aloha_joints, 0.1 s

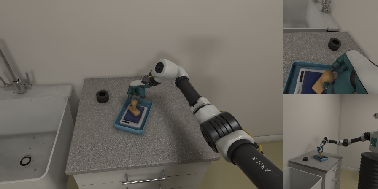R joints 53 41 38 -125 72 150, 608 -463 99, -1 26 -97, 100 0 -2, 15, tips 15 27 124, 15 68 125, 7 45 63, -10 43 56, -22 42 51. Torso joints 388. Camera 217 8 675, 45 -60 -66, -78 -62 3
[0.918, 0.719, 0.658, -2.188, 1.257, 2.622, 0.15, 0.015, 0.027, 0.124, 0.015, 0.068, 0.125, 0.007, 0.045, 0.063, -0.010, 0.043, 0.056, -0.022, 0.042, 0.051, 0.388]

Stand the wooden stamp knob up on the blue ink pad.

[0.918, 0.718, 0.653, -2.190, 1.255, 2.619, 0.00, 0.015, 0.033, 0.123, 0.016, 0.062, 0.124, 0.007, 0.045, 0.062, -0.010, 0.043, 0.055, -0.021, 0.041, 0.051, 0.388]
